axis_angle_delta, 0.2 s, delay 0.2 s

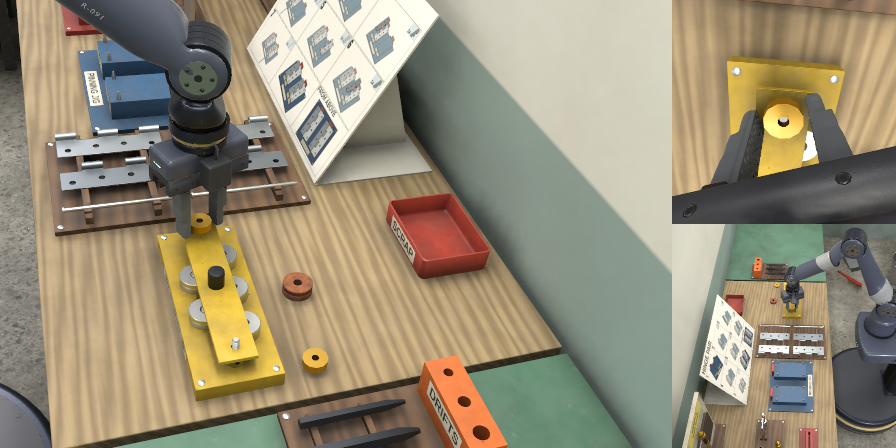R 511 -101 61, 0 0 -100, 93 38 0, 37. Base. Camera 367 -879 719, 30 71 -64, 95 -31 10

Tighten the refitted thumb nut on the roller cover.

position: 0.0 0.0 0.0; rotation: 0.01 0.00 1.00 42.6; gripper: 0.0
